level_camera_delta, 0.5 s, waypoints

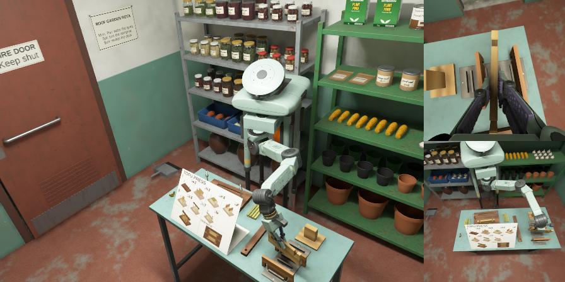R 206 1164 954, 31 91 -28, -77 7 -63, 11. Base. Camera 2105, -5 53 85, 100 10 0

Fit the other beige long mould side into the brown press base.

R494411603530562501489
